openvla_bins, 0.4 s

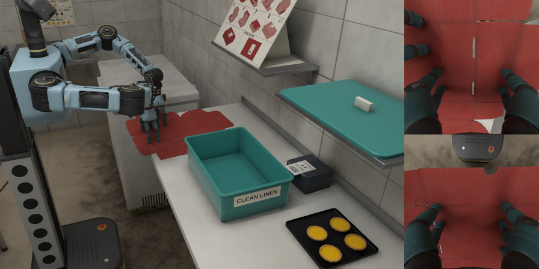R -237 -2 1536, 2 87 49, -38 -44 81, 102, tips 18 -60 131, 19 59 131, -19 59 131, -19 -59 131. L -219 -76 1669, 2 87 49, -39 -44 81, 102, tips 19 59 131, 19 -59 131, -19 -59 131, -19 59 131. Base. Camera 1602, -1 -87 -48

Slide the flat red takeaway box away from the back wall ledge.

111 129 126 129 136 132 232 128 128 128 128 128 128 128 128 128 128 129 129 117 130 125 128 135 132 232 128 128 128 128 128 128 128 128 128 128 129 128 128 128 128
